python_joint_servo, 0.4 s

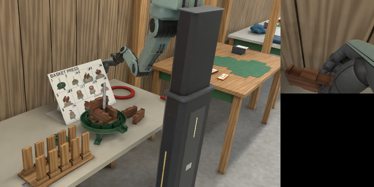R joints 28 35 60 41 -73 -22, 738 -159 94, 1 50 -87, 100 -2 0, 20, tips 19 34 149, 32 72 151, 7 73 150, -13 50 71. Torso joints 674. Base. Camera -870 1188 930, 61 -68 -41, -72 -69 8
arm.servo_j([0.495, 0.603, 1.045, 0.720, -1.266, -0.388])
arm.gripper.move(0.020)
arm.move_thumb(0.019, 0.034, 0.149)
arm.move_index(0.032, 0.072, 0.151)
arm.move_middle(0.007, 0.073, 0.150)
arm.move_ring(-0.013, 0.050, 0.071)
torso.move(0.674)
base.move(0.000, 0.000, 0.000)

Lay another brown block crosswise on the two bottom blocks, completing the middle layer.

arm.servo_j([0.604, 0.545, 1.386, 0.711, -1.523, -0.236])
arm.gripper.move(0.005)
arm.move_thumb(0.023, 0.063, 0.138)
arm.move_index(0.028, 0.056, 0.145)
arm.move_middle(0.007, 0.061, 0.144)
arm.move_ring(-0.013, 0.051, 0.067)
